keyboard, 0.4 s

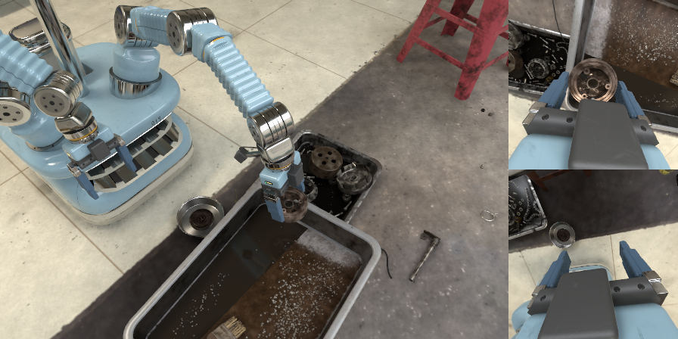R -335 704 555, 22 96 -19, -66 0 -76, 94. L 69 750 523, 20 97 -12, -53 0 -85, 88. Camera 1090, -1 77 63, 100 1 0

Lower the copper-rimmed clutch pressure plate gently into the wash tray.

L> a24 f53 s39 e3 l1 x16
